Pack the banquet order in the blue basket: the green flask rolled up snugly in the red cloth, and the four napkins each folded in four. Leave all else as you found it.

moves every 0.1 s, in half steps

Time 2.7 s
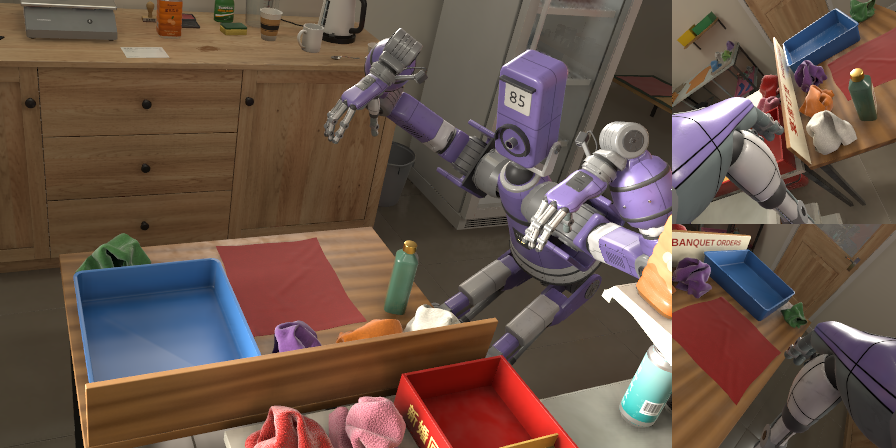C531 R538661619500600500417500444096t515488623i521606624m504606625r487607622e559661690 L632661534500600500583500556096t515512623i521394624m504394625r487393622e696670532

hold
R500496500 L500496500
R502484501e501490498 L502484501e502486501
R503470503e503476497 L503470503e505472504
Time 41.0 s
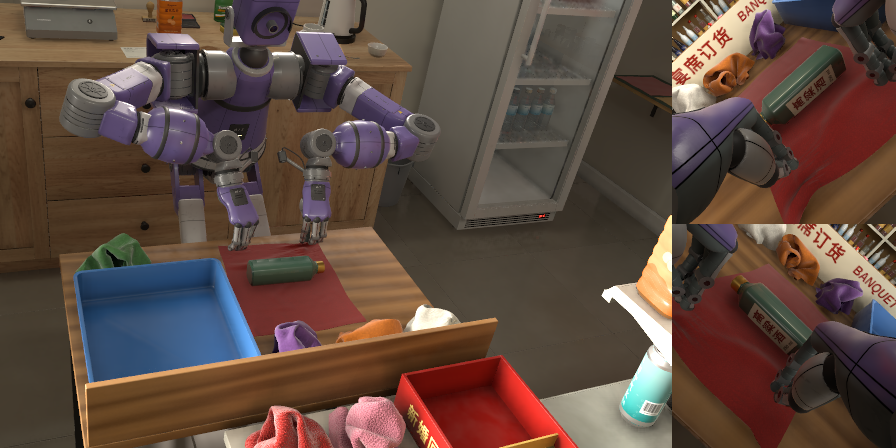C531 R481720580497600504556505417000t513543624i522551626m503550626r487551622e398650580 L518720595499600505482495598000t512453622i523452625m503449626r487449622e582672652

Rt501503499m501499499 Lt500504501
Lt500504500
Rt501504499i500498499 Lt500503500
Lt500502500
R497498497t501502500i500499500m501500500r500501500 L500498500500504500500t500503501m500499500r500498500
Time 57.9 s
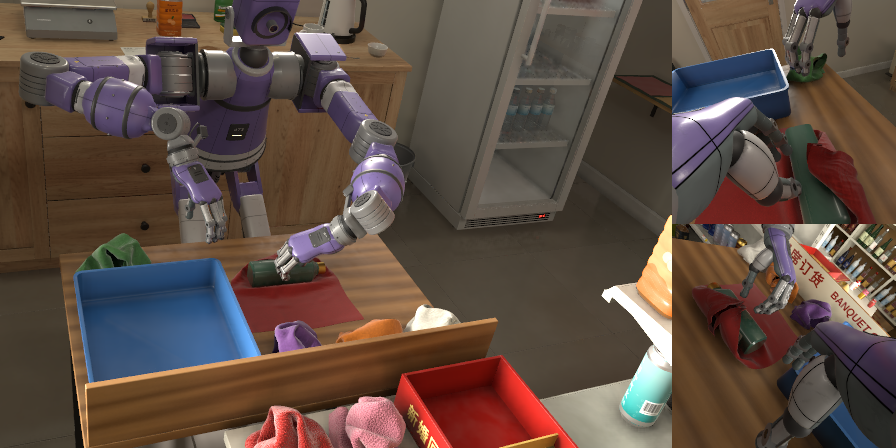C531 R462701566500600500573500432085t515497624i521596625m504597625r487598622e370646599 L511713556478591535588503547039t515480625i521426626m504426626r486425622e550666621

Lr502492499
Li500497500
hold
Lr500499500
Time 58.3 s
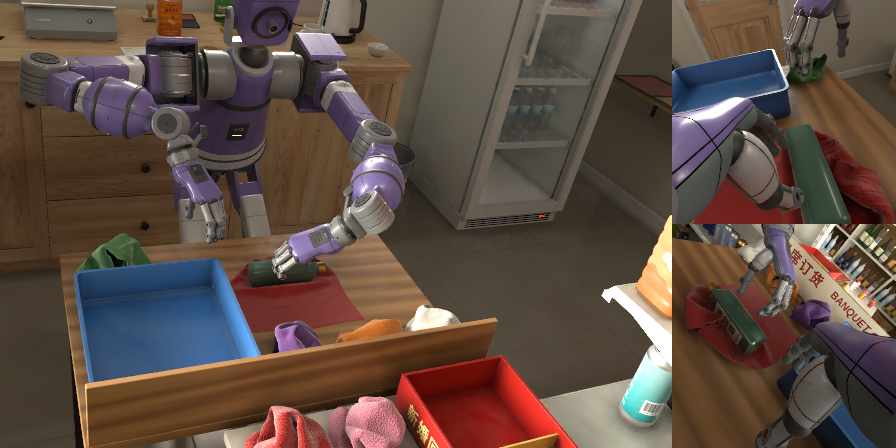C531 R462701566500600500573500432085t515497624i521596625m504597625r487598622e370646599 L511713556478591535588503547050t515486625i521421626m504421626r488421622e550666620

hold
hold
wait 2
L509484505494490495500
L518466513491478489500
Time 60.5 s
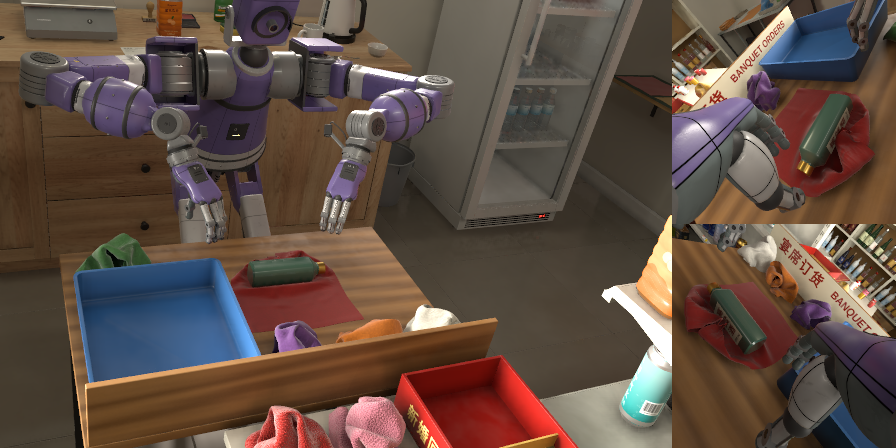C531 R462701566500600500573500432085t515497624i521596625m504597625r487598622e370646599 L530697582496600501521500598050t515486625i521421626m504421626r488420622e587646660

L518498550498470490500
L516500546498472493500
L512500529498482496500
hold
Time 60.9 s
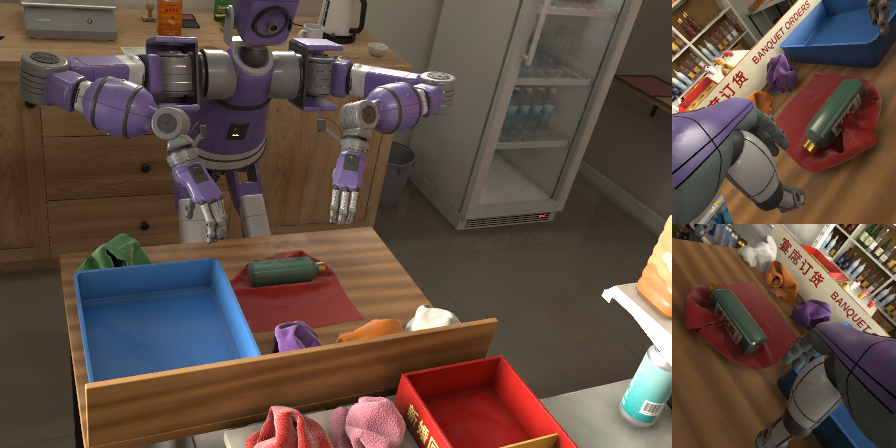C531 R462701566500600500573500432085t515497624i521596625m504597625r487598622e370646599 L533696589500600499505501600050t515486625i521421626m504421626r488420622e589646667

L500500500
hold
L494502500t500497500i500503500m500504500r500503500
L470518498497498500500t500495500i500506500m500506500r500505500e493500475
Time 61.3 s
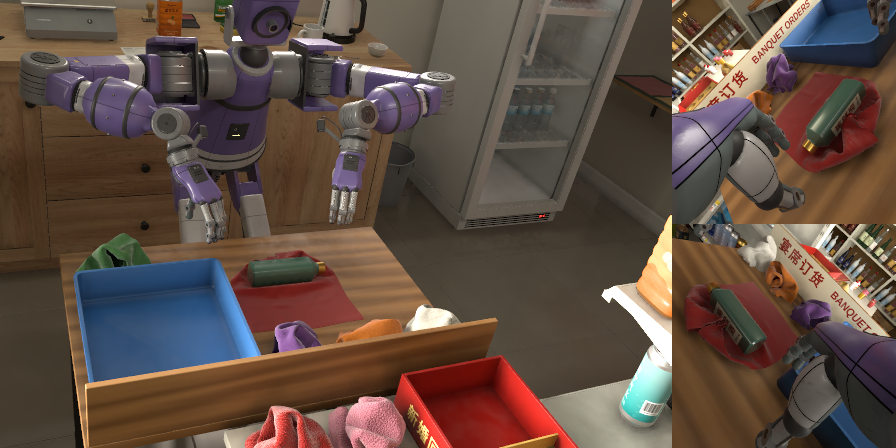C531 R462701566500600500573500432085t515497624i521596625m504597625r487598622e370646599 L532697589500600499505501600047t515484625i521422626m504423626r488422622e589646666

L444536497494498500500t500495500i500506500m500506500r500505500e484506457
L432546496492498501500t500495500i500506500m500506500r500505500
L435546496490498499500t500495500i500505500r500505500
L441546494489498501500t500496500r500504500
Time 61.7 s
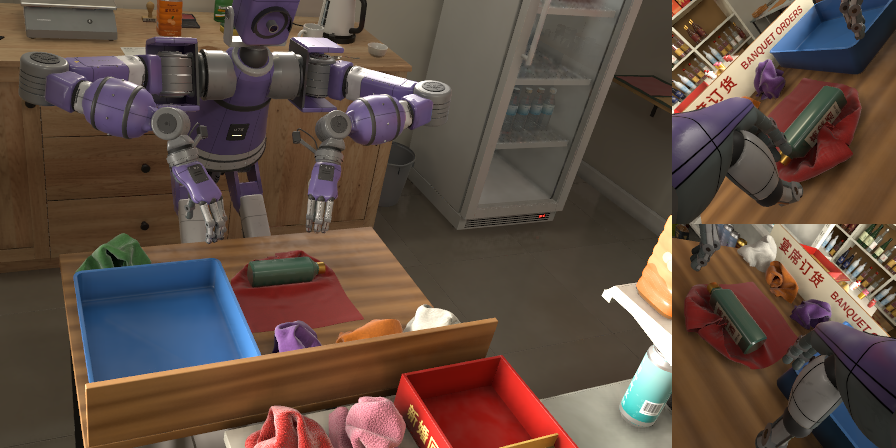C531 R462701566500600500573500432085t515497624i521596625m504597625r487598622e370646599 L519706588500600493503507600033t515478625i521430626m504430626r488428622e586649656

L448542492490498502500t500497499i500503499m500502499
L454544492492498501500t500498500i500500499m500501500
L461544490492498501500
L466544487i500499500e473532464
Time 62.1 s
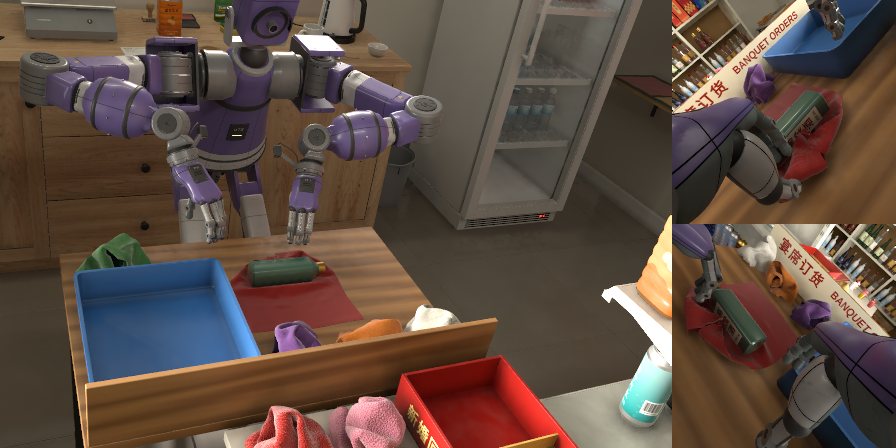C531 R462701566500600500573500432085t515497624i521596625m504597625r487598622e370646599 L510715586500599487502513599030t515476625i521431625m504431626r488430622e581657647

L471544485497500500500e474528466
L479540484e480522474
L488536490
L495528493
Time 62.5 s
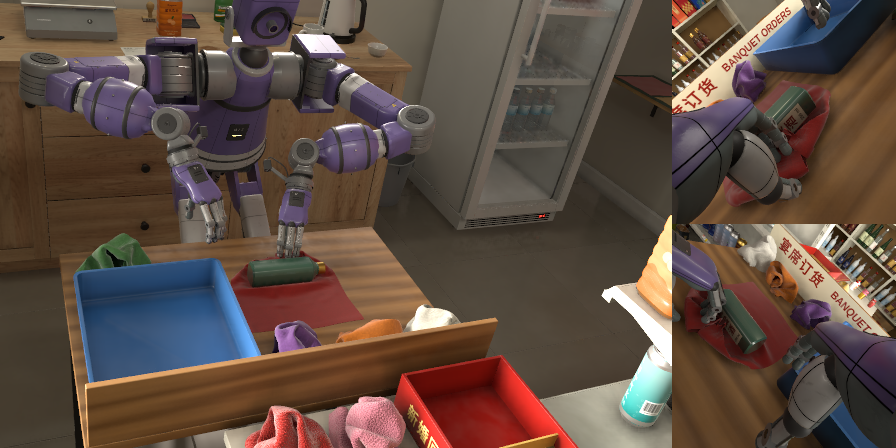C531 R462701566500600500573500432085t515497624i521596625m504597625r487598622e370646599 L506723583500599486502514599030t515476625i521431625m504431626r488430622e576662641

L498522499
L500516500
L498510499
L500506500
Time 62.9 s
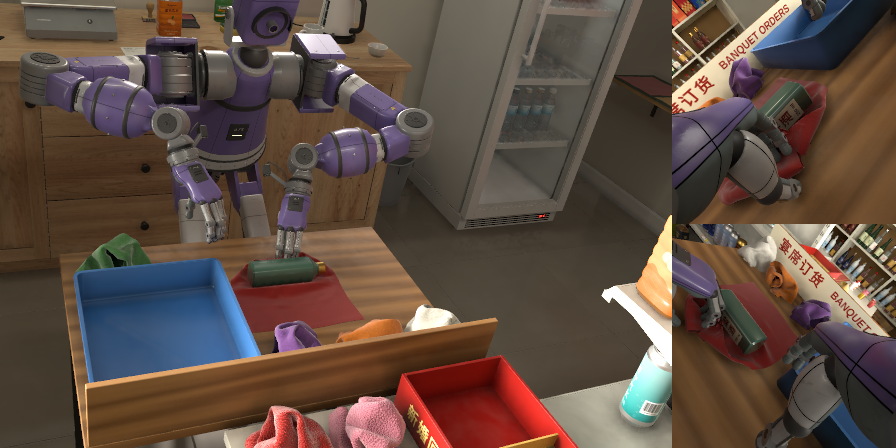C531 R462701566500600500573500432085t515497624i521596625m504597625r487598622e370646599 L506725583500599486502514599030t515476625i521431625m504431626r488430622e576665641

hold
hold
Lt500495500i500504501m500506500r500506500
L500506497
Lt500494500i500505500m500506500r500506500
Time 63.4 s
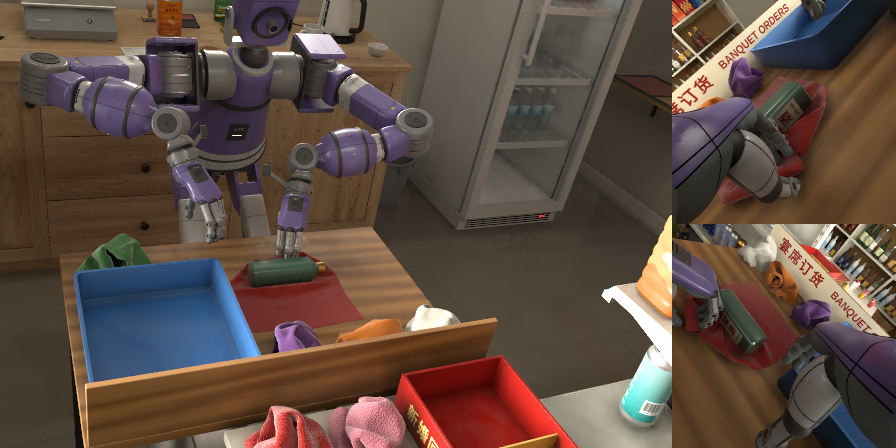C531 R462701566500600500573500432085t515497624i521596625m504597625r487598622e370646599 L506725583499599487502513599023t515473625i521434626m504436626r488435622e576665641

Lt500494500i500507500m500506500r500506500
L501506496t500494500i500507500m500506500r500506500
Lt500494500i500506500m500506500r500506500
Lt500494499i500507499m500506499r500506500
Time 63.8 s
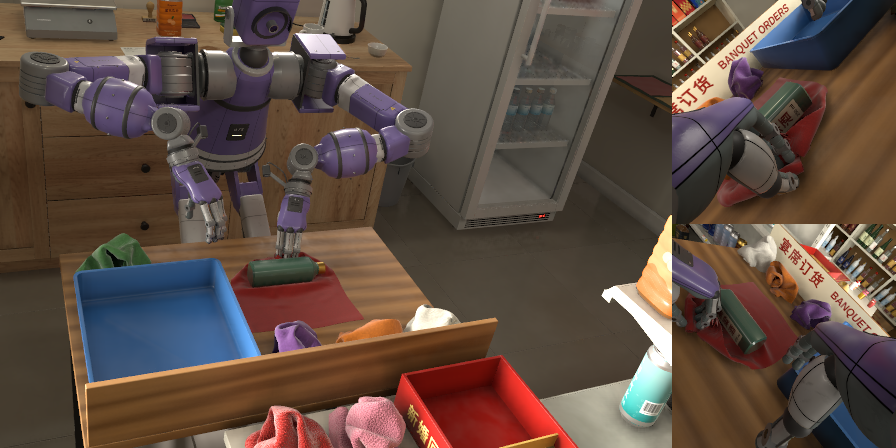C531 R462701566500600500573500432085t515497624i521596625m504597625r487598622e370646599 L506725582499599487502513599010t515468625i521442626m504443626r488442622e576665641

L501506498t500493499i500507499m500506499r500506500
L501506496t500494500i500506500m500506500r500506500
Li500505500m500505500r500506499
Lt500495500i500505499m500505500r500506499
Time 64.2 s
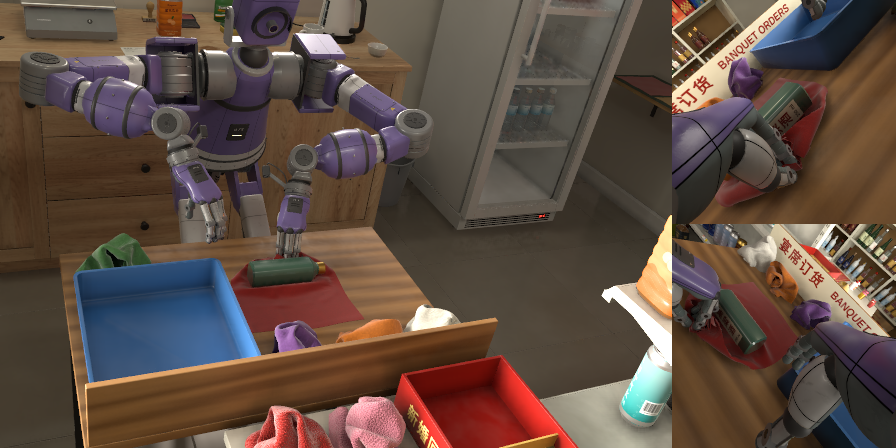C531 R462701566500600500573500432085t515497624i521596625m504597625r487598622e370646599 L506725582499599486502514599000t514463625i522449626m504450626r488450622e576665641

Lt501493500i500505499m500504500
Lt501492500
Lt501493498i499503499m501503499
Lt501487495i498508497m501505497
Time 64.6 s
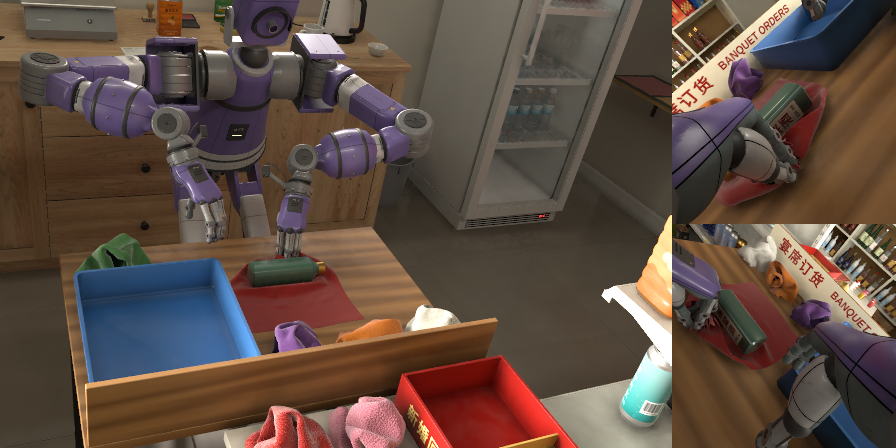C531 R462701566500600500573500432085t515497624i521596625m504597625r487598622e370646599 L506725582499599486502514599000t514462626i522449626m504451627r488453621e576665641

Lt502480493i498512495m501507496
Lt502478493i498512495
hold
L503504500
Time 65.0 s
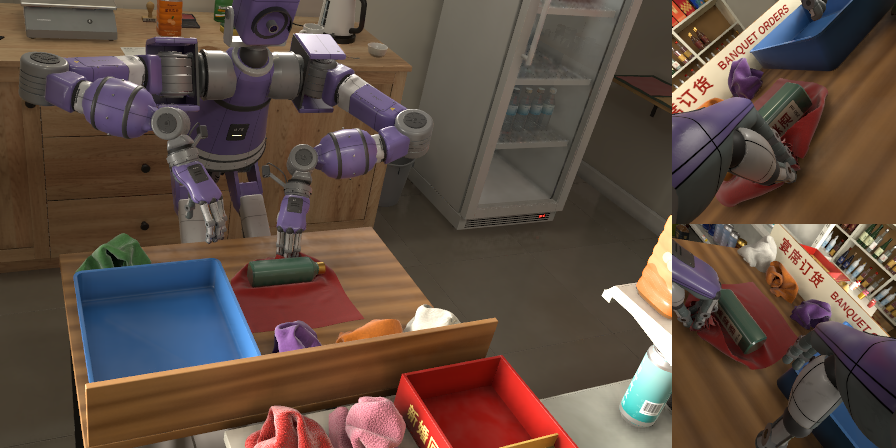C531 R462701566500600500573500432085t515497624i521596625m504597625r487598622e370646599 L505725582499599486502514599000t514461626i520449626m504451627r488453621e576665641

L505496504501498498500i500513495
L508486509504498498500
L509478511506498500500
L508476512506498500500
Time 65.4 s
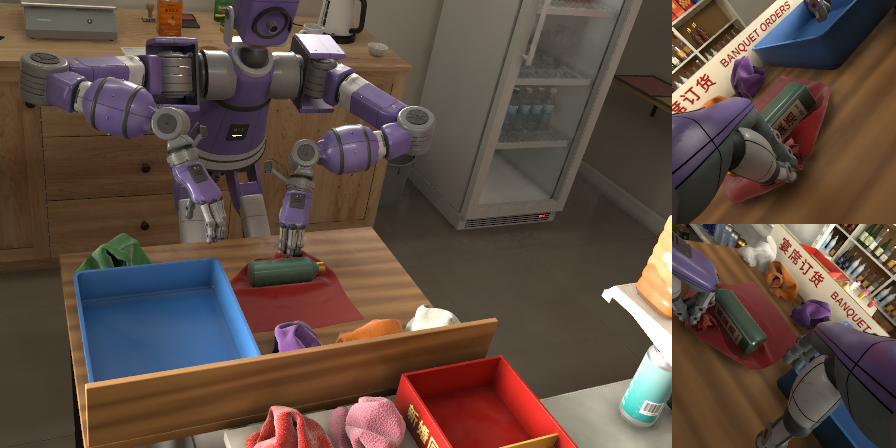C531 R462701566500600500573500432085t515497624i521596625m504597625r487598622e370646599 L507722584500599489501511599000t514461626i522449626m504451627r488453621e576663642

L511480512506498500500
L512484513507498501500
L514488512507498501500e508480509
L514488515507498501500
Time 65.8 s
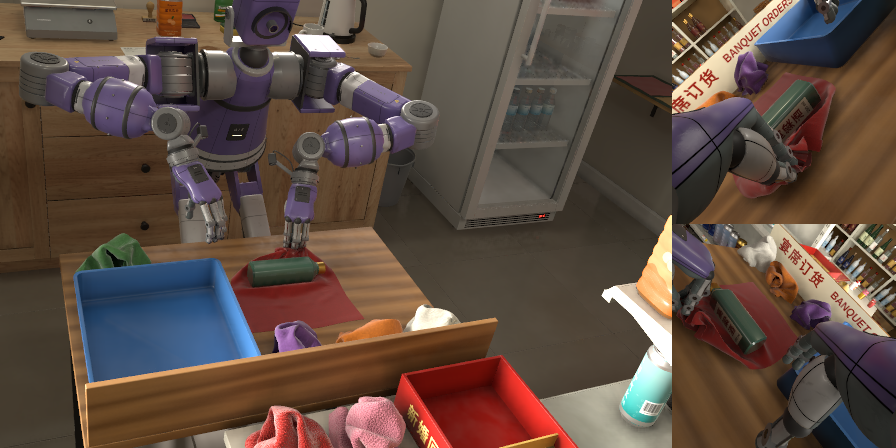C531 R462701566500600500573500432085t515497624i521596625m504597625r487598622e370646599 L509719587500600494499506600000t514461626i522449626m504451627r487453621e578659644

L518492516508496499500
L520492517508496499500
L520494517507496501500
L520496517506498500500
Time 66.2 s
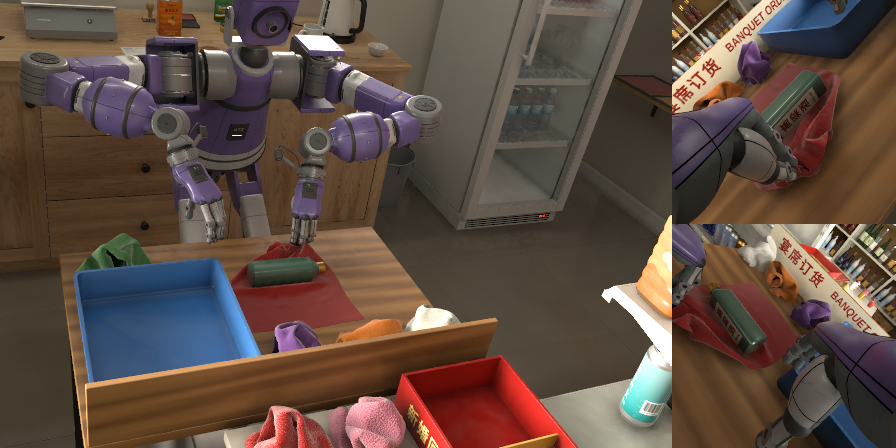C531 R462701566500600500573500432085t515497624i521596625m504597625r487598622e370646599 L513718590500600499497501600000t514461626i522449626m504450627r488453621e581657647

L512498510
L506500505503500500500
hold
L500500500
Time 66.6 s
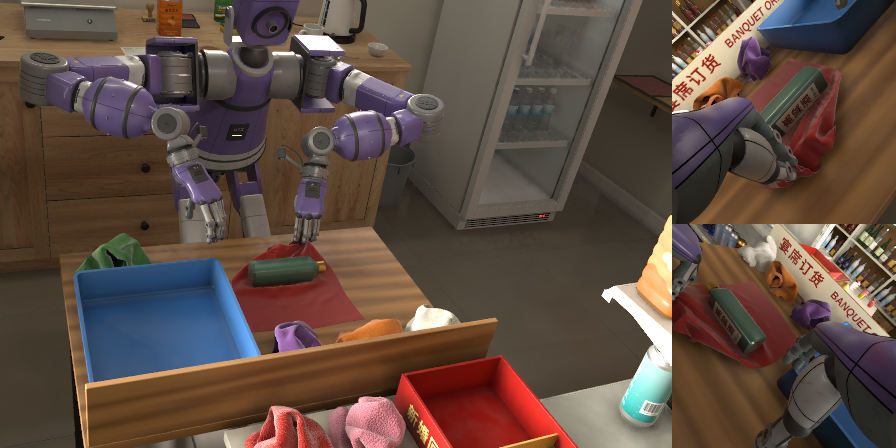C531 R462701566500600500573500432085t515497624i521596625m504597625r487598622e370646599 L515718591500600500497500600000t514461626i522449626m504450627r488453621e582657649

hold
L501496498
L508484494503500500500
L516470488506500500500
L520464483507500501500
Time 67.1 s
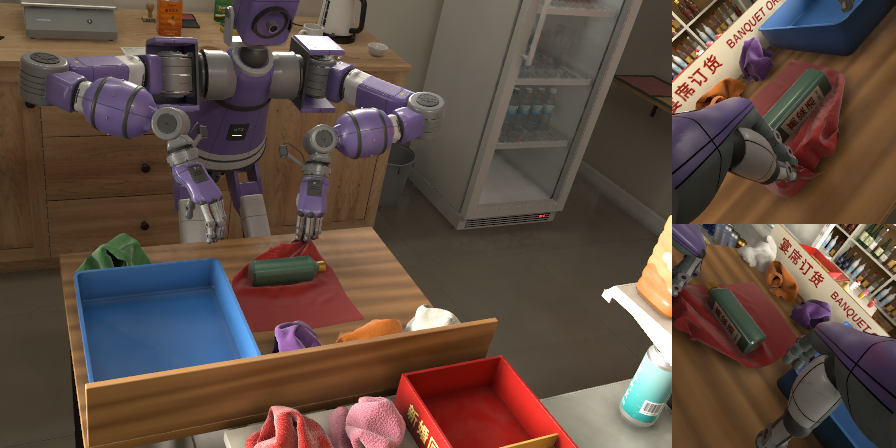C531 R462701566500600500573500432085t515497624i521596625m504597625r487598622e370646599 L516715590500600502497498600000t514461626i522449626m504450627r488453621e582654649

L521468481507500501500e503470505
L520472480506498500500
L520476477507498498500
L518480476508500499500
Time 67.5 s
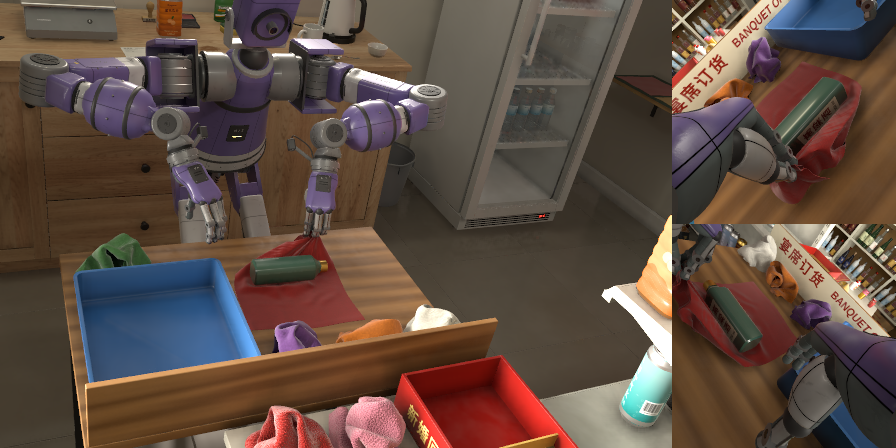C531 R462701566500600500573500432085t515497624i521596625m504597625r487598622e370646599 L520709586500600507496493600000t514461626i522449626m504450627r488453621e582650649

L518486473507500501500
L516488472506500500500
L518490470506500500500
L518490468507500501500
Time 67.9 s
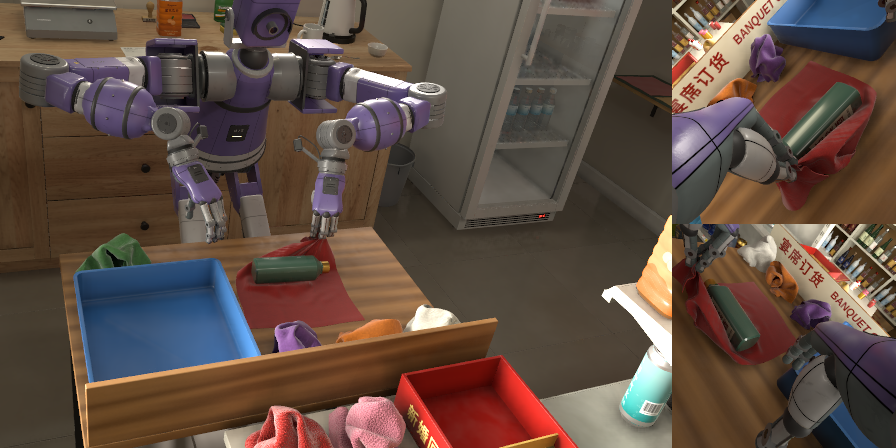C531 R462701566500600500573500432085t515497624i521596625m504597625r487598622e370646599 L524706581500599512496488599000t514461626i522449626m504450627r488453621e581648648

L519492463507500501500
L517494462506500500500e488488484
L515498465506500500500
L510498477
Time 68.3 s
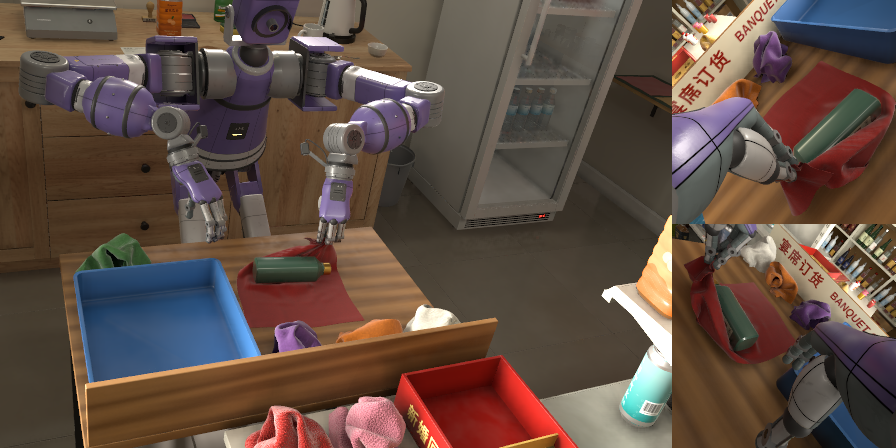C531 R462701566500600500573499432085t515497624i521596625m504597625r487598622e370645599 L527705573499599517496483599000t514461626i522449626m504450627r488453621e579646644

L504504493
hold
hold
hold
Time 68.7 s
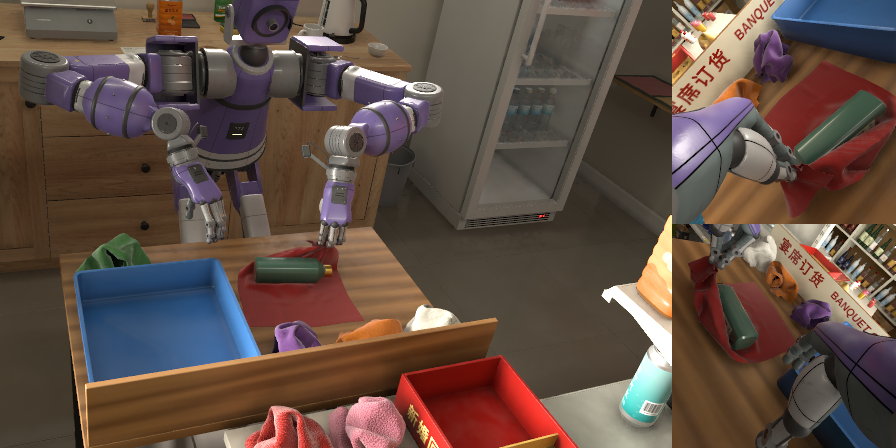C531 R462701566500600500573500432085t515497624i521596625m504597625r487598622e370645599 L527705572499598517496483598000t514461626i522449626m504450627r488453621e578647644

hold
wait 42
L488504514496500499500
L476510527490500499500
L471516533487500499500
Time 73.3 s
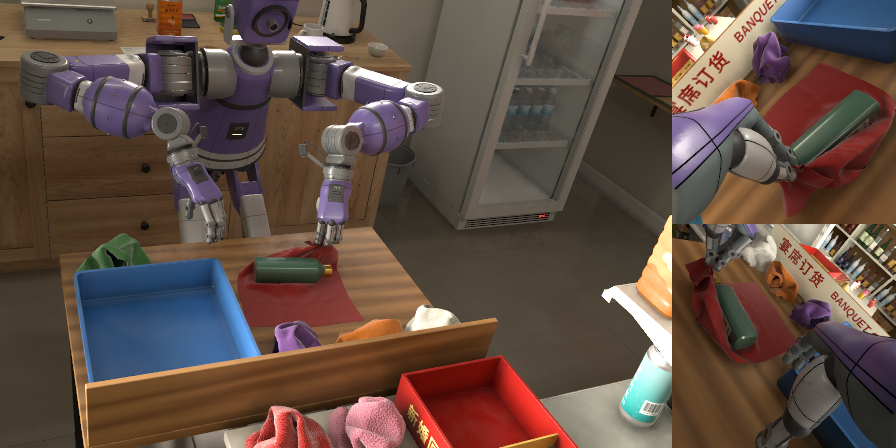C531 R462701566500600500573500432085t515497624i521596625m504597625r487598622e370645599 L525706575500599514496486599000t514461626i522449626m504450627r488453621e579647645

L473518535489500501500
L475520534490500499500
L477522533490500499500
L479522530
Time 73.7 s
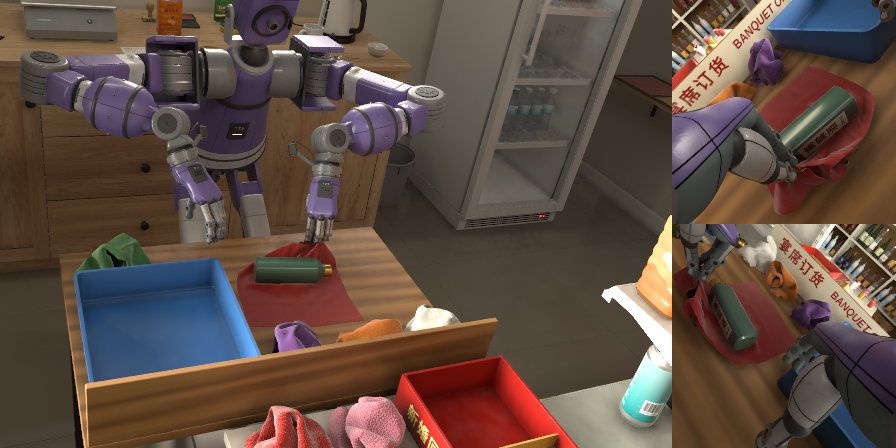C531 R462701566500600500573500432085t515497624i521596625m504597625r487598622e370645599 L520710581500600506496494600000t514461626i522449626m504450627r488453621e581650647

L482524530496500502500e505512504
L485526529497500500500e503512503
L484530531497500500500e503516503
L485528529497500500500
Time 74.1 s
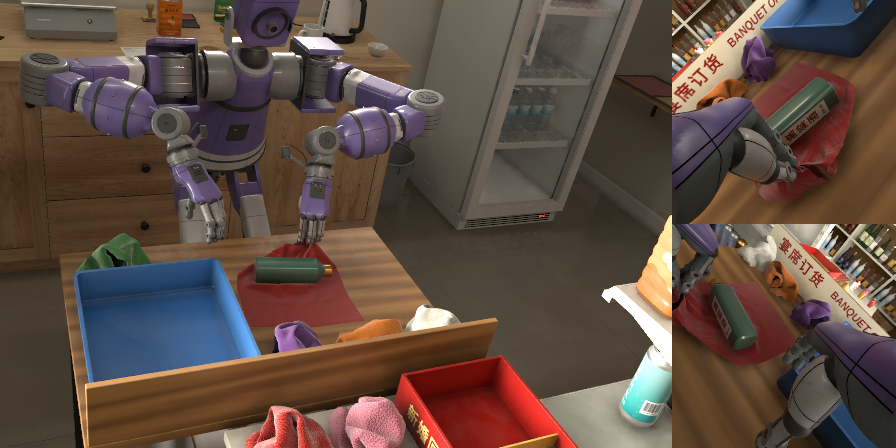C531 R462701566500600500573500432085t515497624i521596625m504597625r487598622e370646599 L517715587500600503496497600000t514461626i522449626m504450627r488453621e581653648

L486534528497500500500
L488536526496500499500
L488534526
L493520518497500500500
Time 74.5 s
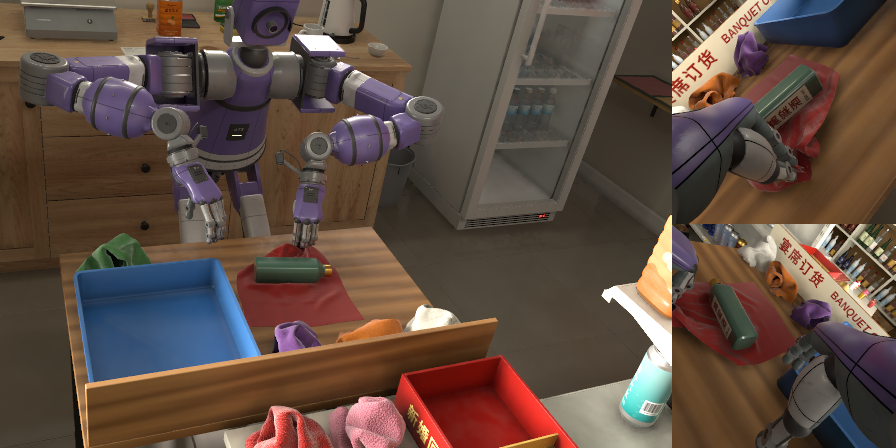C531 R462701566500600500573500432085t515497624i521596625m504597625r487598622e370646599 L514722592500600501496499600000t514461626i522449626m504450627r488453621e581659648

L498508506
hold
hold
Lt502483494i498509496m501505497r500498501
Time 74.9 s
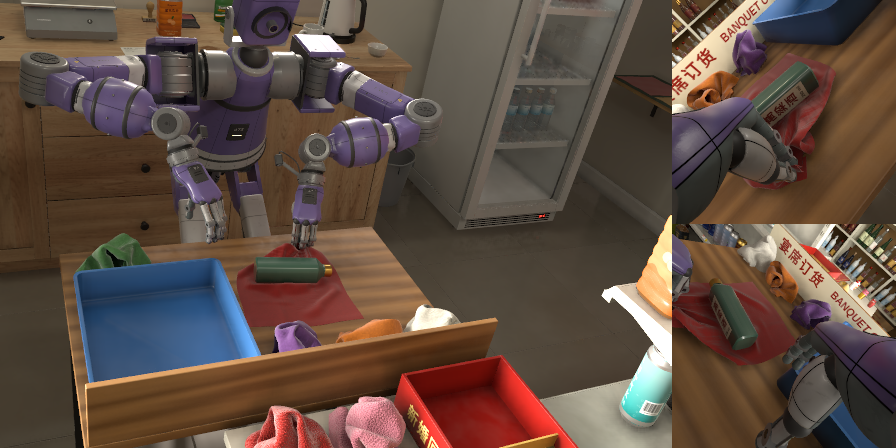C531 R462701566500600500573500432085t515497624i521596625m504597625r487598622e370646599 L514723594500600500496500600000t514461626i522449626m504450627r488453621e581660648

Lt501498498i499495500m500493499r499488502
Lt501514499i499482500m500478501r499476502
Lt501521499i499477500m500478499r500476500
Lt500520499i500481499m500484498
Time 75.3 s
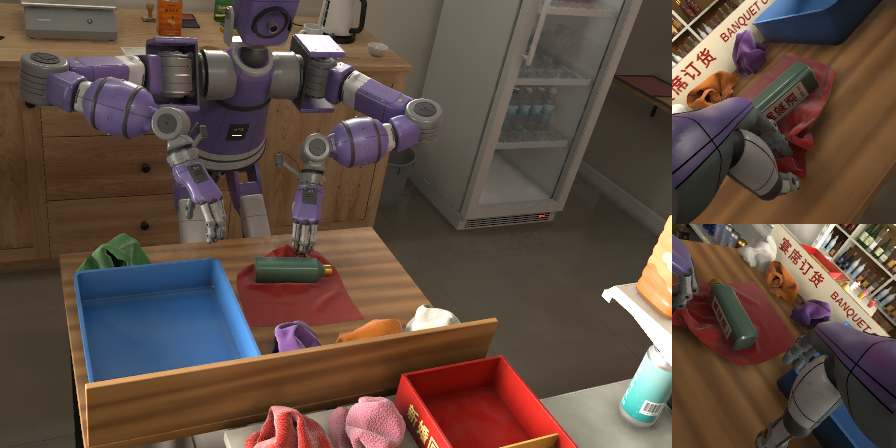C531 R462701566500600500573500432085t515497624i521596625m504597625r487598622e370646599 L514723594500600500496500600030t515475625i521430626m504430626r487429623e581660648

Lt500510499i500492499m500493498r501494498
hold
hold
hold
hold
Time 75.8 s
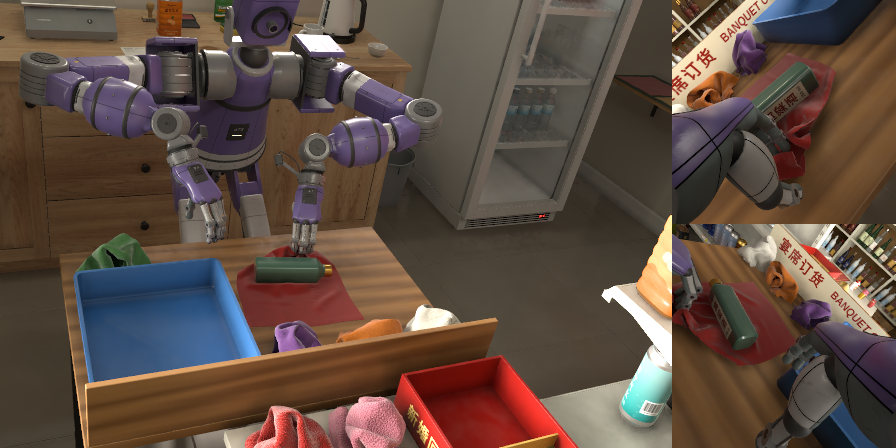C531 R462701566500600500573500432085t515497624i521596625m504597625r487598622e370646599 L514723594500600500496500600040t515481624i521426625m504425625r488426621e581660648

L511466499500504500500
L522434496500506500500e517450526
L532424493500506500500
L536436489500506500500
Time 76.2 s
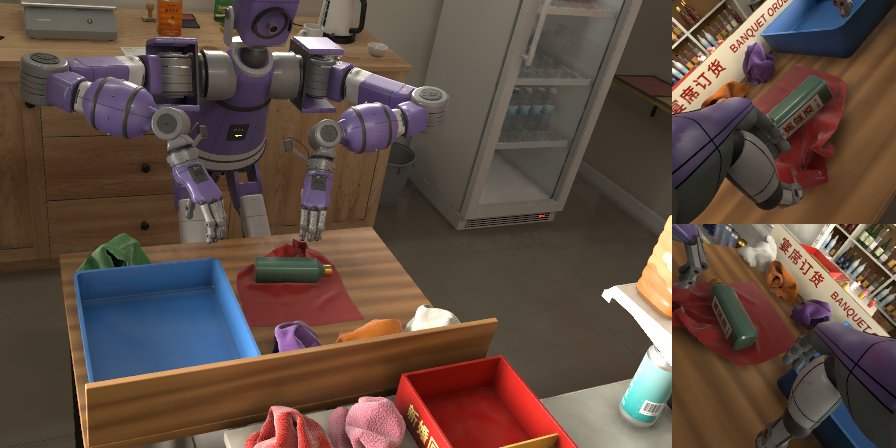C531 R462701566500600500573500432085t515497624i521596625m504597625r487598622e370646599 L518712593500600500500500600040t515481624i521426625m504425625r488426621e584653653

L544446483500508500500
L549452477500510500500
L557458470500510500500
L563462464500508500500
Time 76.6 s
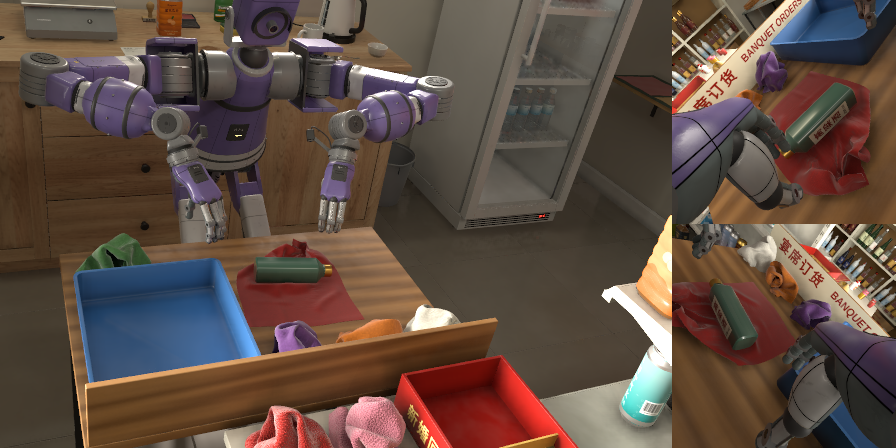C531 R462701566500600500573500432085t515497624i521596625m504597625r487598622e370646599 L529702587500600500507500600040t515481624i521426625m504425625r488426621e588648661

L571466458500508500500
L576474455501508498500e503486518
L581482449500508500500
L583486447500508500500
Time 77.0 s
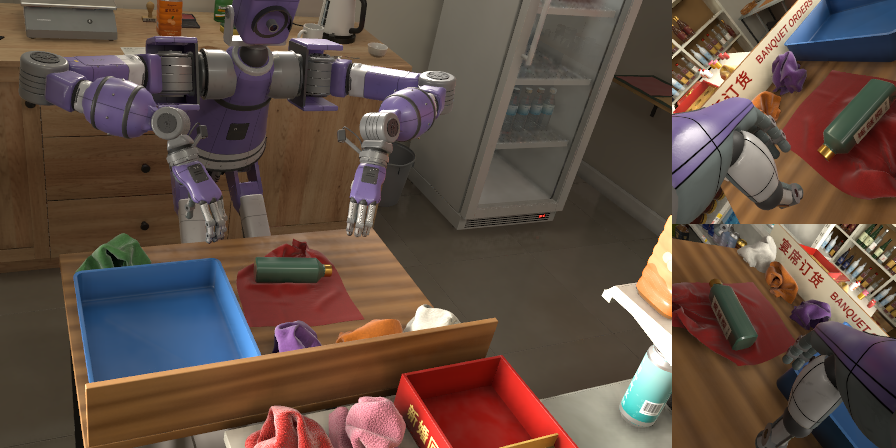C531 R462701566500600500573500432085t515497624i521596625m504597625r487598622e370645599 L545697578499600500512500599040t515481624i521426625m504425625r488426621e589645665

L554496465
L523498486
hold
L499500502498500499500
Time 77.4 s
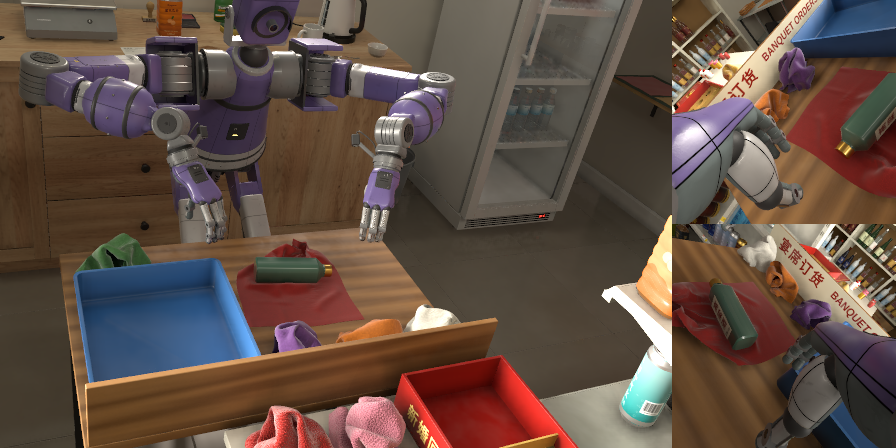C531 R462701566500600500573500432085t515497624i521596625m504597625r487598622e370645599 L550696575500600500514500599040t515481624i521426625m504425625r488426621e589646665

hold
L500500500
R502500501501500498500
R508500507507502495500
R514500515514504491500
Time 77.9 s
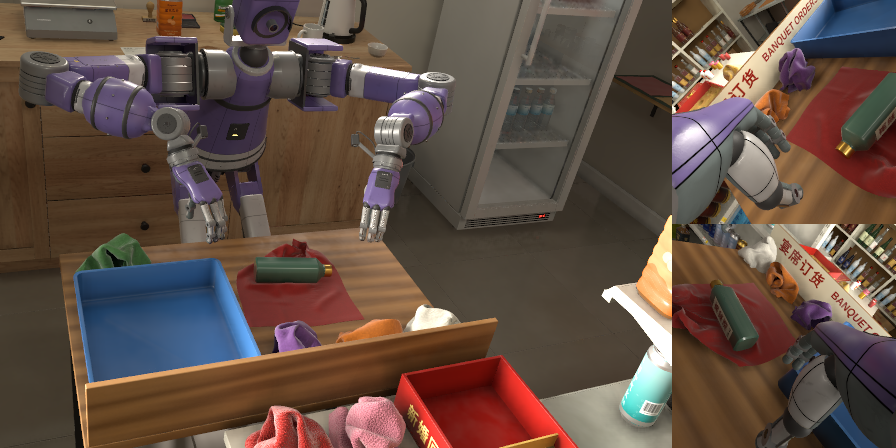C531 R462701566501600501573500432085t515497624i521596625m504597625r487598622e370646599 L550696575500600500514500599040t515481624i521426625m504425625r488426621e589646665

R523498522520506486500
R532494530526510480500
R541490535535512475500
R547486541542516470500
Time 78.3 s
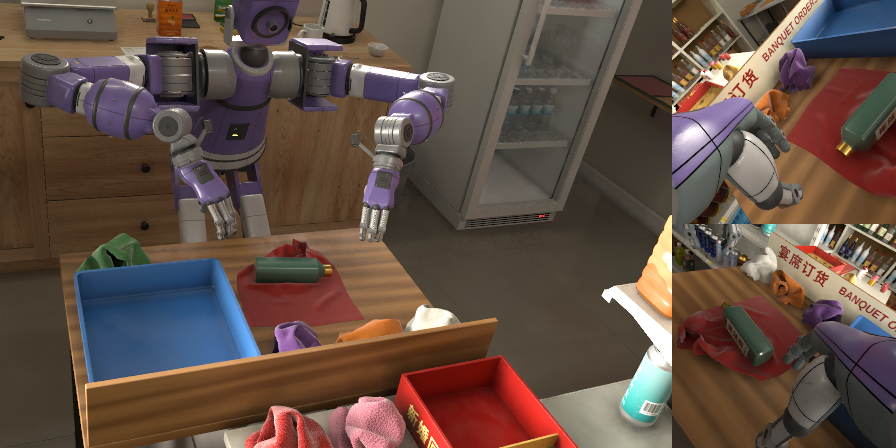C531 R469700573515597519569504427085t515497624i521596625m504597625r487598622e371646598 L550696575500600500514500599040t515481624i521426625m504425625r488426621e589646665

R553476543550520467500
R559466545556524463500e509500492
R561456542564528460500e509496492
R564444537572532459500
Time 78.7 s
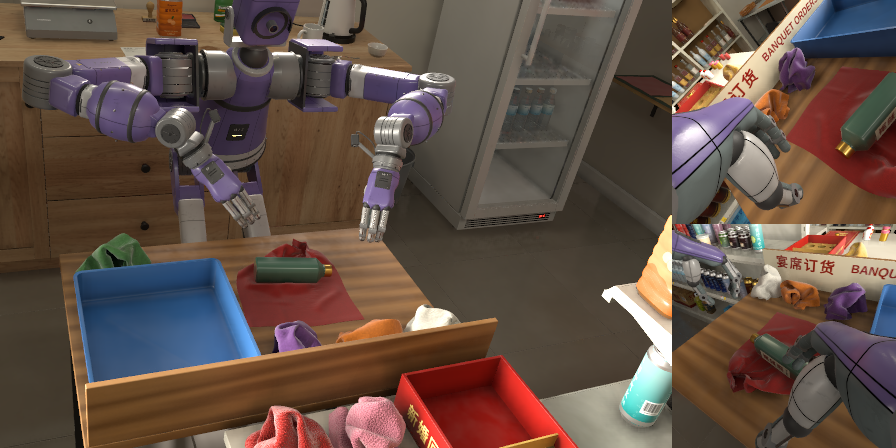C531 R482693583543576548558517421085t515497624i521596625m504597625r487598622e373646596 L550697575500600500514500599040t515481624i521426625m504425625r488426621e589646665

R564432527582536457500
R560426513586540458500
R558418497593544457500e512504489 Le501500498
R554414478600548457500e515502489
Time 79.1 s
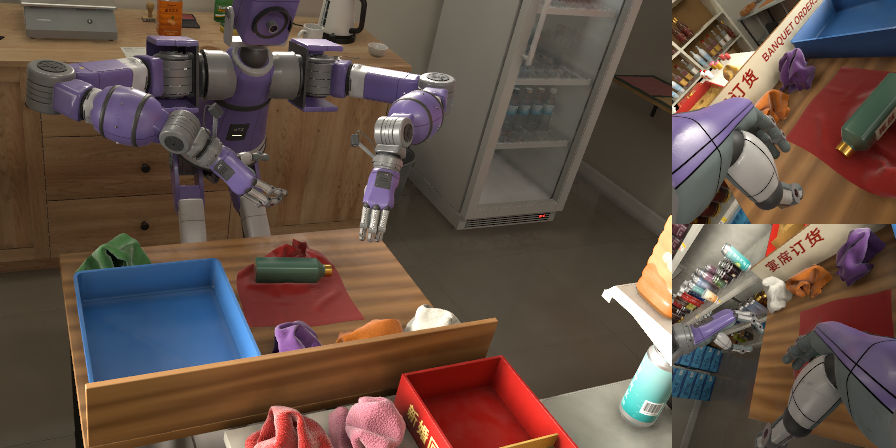C531 R496676587575522562546550427085t515497624i521596625m504597625r487598622e375647594 L550696575500600500514500599040t515481624i521426625m504425625r488426621e589646665

R546418456609550460500e516502488 Le501502498
R538426435616552461500e517506483
R528440416622554463500
R519460405626554464500
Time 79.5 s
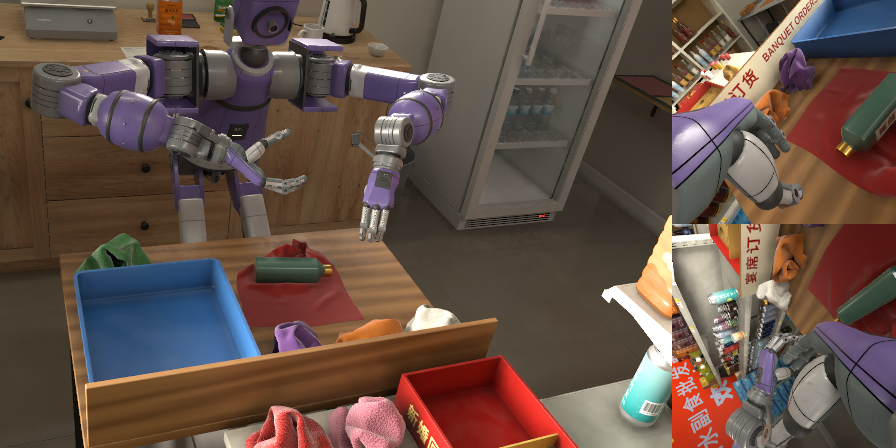C531 R505658573590461522544583467085t515497624i521596625m504597625r487598622e379648591 L550696574500600500514500599040t515481624i521426625m504425625r488426621e589646665

R511480396634556465500
R502506394636558465500
R493532401634558468500
R485558413631560468500
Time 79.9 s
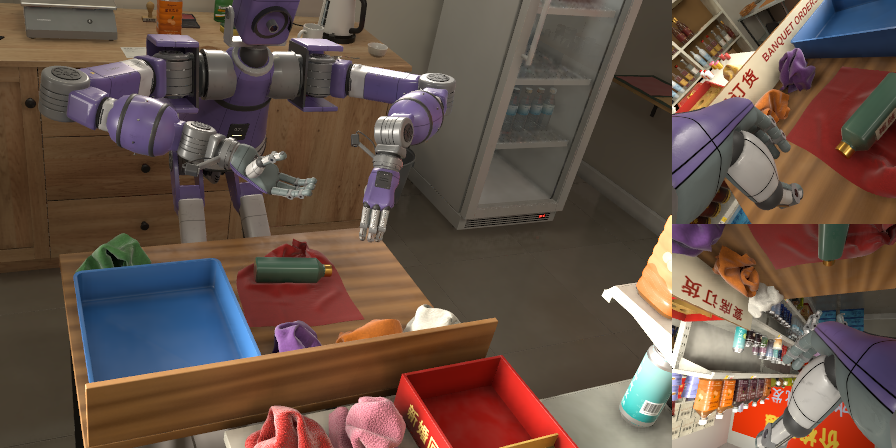C531 R505658548570458443564573525085t515497624i521596625m504597625r487598622e385647587 L550696575500600500514500599040t515481624i521426625m504425625r488426621e589646665

R478576428630562470500
R471588445627566470500
R466586463617568472500e525496487
R463578476607568474500e520492489
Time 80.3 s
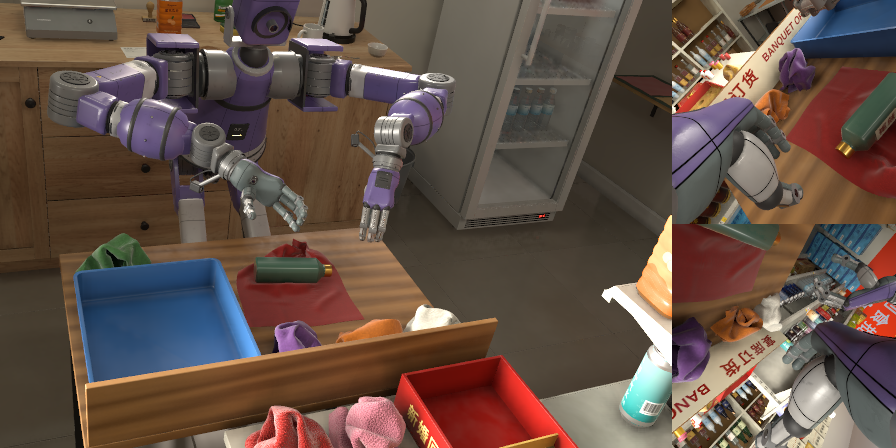C531 R498677535530518406590526534085t515497624i521596625m504597625r487598622e390648584 L550696575500600500514500599040t515481624i521426625m504425625r488426621e589646665

R459560480596566475500e515490492 Le500494500
R460542489583560477500
R463520491576558476500
R467512498569554478500
